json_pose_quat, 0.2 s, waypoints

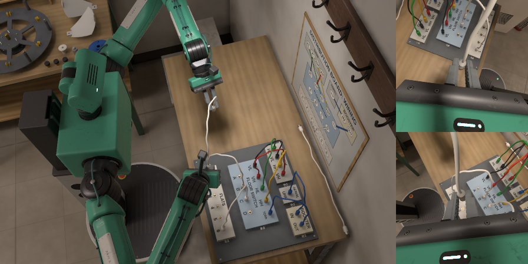R 434 -210 279, 24 64 -73, 97 -22 12, 13. L 471 40 278, 19 -61 -77, -94 -34 4, 13. Base. Camera 464 -792 1542, -4 50 -87, 99 -7 -9
{"right": {"position": [0.434, -0.210, 0.279], "rotation": [0.182, -0.712, -0.598, -0.320], "gripper": 0.013}, "left": {"position": [0.471, 0.040, 0.278], "rotation": [0.210, 0.776, -0.533, 0.264], "gripper": 0.013}, "base": [0.000, 0.000, 0.000]}

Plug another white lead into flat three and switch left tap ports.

{"right": {"position": [0.435, -0.210, 0.279], "rotation": [0.186, -0.718, -0.589, -0.321], "gripper": 0.000}, "left": {"position": [0.478, 0.024, 0.278], "rotation": [0.214, 0.775, -0.528, 0.272], "gripper": 0.000}}
